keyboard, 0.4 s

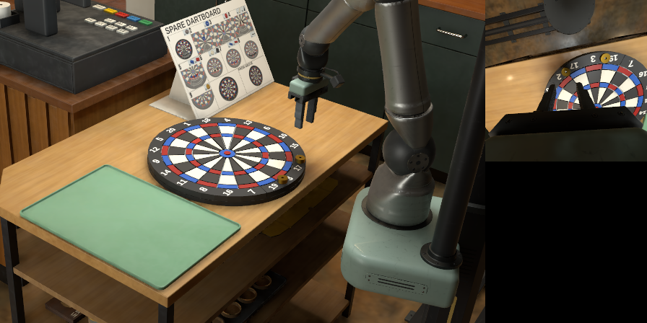R 222 872 1735, 0 100 0, -65 0 -76, 39. Base. Camera 1029, 3 50 86, 100 -7 0

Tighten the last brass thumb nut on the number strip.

> d1 r13 q8
